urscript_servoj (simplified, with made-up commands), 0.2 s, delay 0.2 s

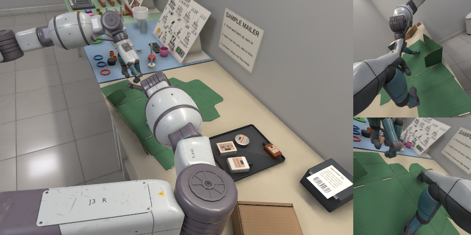R joints 120 36 -92 102 58 -55 52, 805 10 -2, -2 10 -100, 91 42 3, 119, tips 22 -45 130, 30 160 130, 6 160 131. L joints 105 47 -62 84 113 -76 -62, 798 189 59, 3 -15 -99, 5 99 -15, 26, tips 24 -26 134, 25 -91 135, 8 -54 93. Torso joints 274. Base. Camera 285 -591 690, 53 51 -68, 73 -68 6
right: servoj([2.0865, 0.6363, -1.5992, 1.7840, 1.0099, -0.9540, 0.9051])
right: rq_move(0)
right: set_thumb([0.022, -0.045, 0.130])
right: set_index([0.030, 0.160, 0.130])
right: set_middle([0.006, 0.160, 0.131])
left: servoj([1.8404, 0.8177, -1.0809, 1.4668, 1.9735, -1.3294, -1.0844])
left: rq_move(199)
left: set_thumb([0.024, -0.026, 0.134])
left: set_index([0.025, -0.091, 0.135])
left: set_middle([0.008, -0.054, 0.093])
set_torso([0.274])
set_base([0.000, 0.000, 0.0000])

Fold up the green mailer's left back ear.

right: servoj([2.0610, 0.6439, -1.6037, 1.7901, 0.9576, -0.9263, 0.9341])
right: set_thumb([0.022, -0.038, 0.134])
right: set_index([0.030, 0.159, 0.131])
right: set_middle([0.006, 0.157, 0.134])
left: servoj([1.8472, 0.6695, -1.0989, 1.1877, 1.9981, -1.3562, -1.2237])
left: rq_move(200)
left: set_index([0.024, -0.090, 0.135])
set_base([0.000, 0.000, 0.0003])
